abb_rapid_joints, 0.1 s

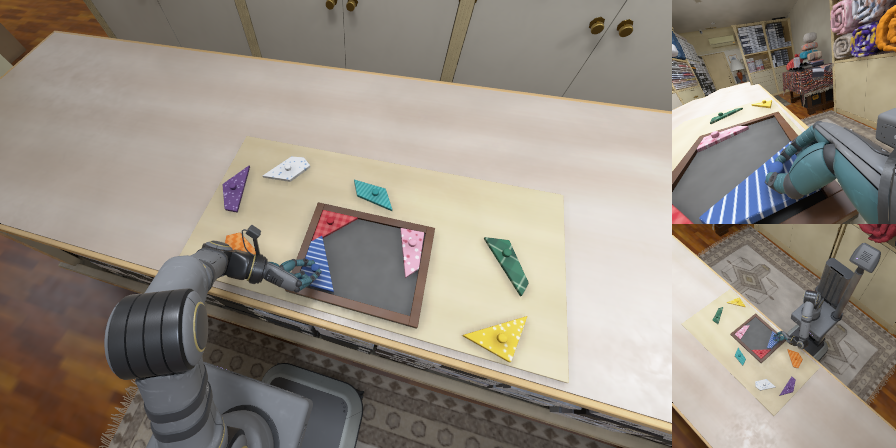R joints -8 29 20 120 112 -84 40, 433 -28 950, 66 -52 -55, -62 -78 -1, 7, tips 14 25 104, 14 50 106, 5 38 53. Torso joints 545. Base. Camera 214 -198 1642, 44 20 -88, 29 -96 -7
MoveAbsJ [-8.0,29.0,20.2,119.9,111.5,-83.5,40.2], vmax, fine, tool0;
g_MoveTo 6.6;
Set_thumb [13.6,24.8,103.9];
Set_index [13.6,50.2,105.6];
Set_middle [5.1,37.7,52.8];
Set_torso [545.1];
Set_base [0.0,0.0,0.0];

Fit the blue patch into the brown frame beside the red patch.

MoveAbsJ [-8.2,29.8,20.0,119.2,111.5,-84.2,39.4], vmax, fine, tool0;
g_MoveTo 0.0;
Set_thumb [15.0,35.8,100.6];
Set_index [15.1,39.0,102.1];
Set_middle [5.1,37.8,52.8];
